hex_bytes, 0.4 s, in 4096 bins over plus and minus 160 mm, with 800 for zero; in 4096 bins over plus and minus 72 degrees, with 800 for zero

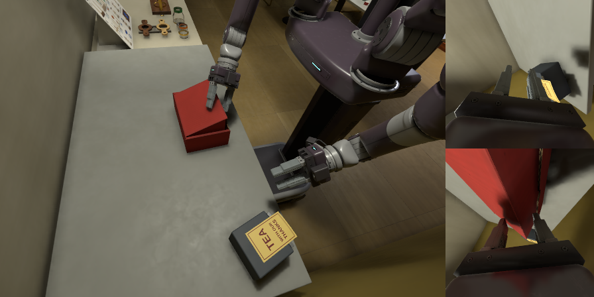R 26 492 526, -18 74 -65, 86 44 26, 54. L 192 476 248, -89 40 -24, 46 77 -45, 34. Base. Camera 615, 7 81 58, 100 -9 0

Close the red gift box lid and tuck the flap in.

87A9208B36D17FE8D52A8630A9A6E67947A659DA2B800800800
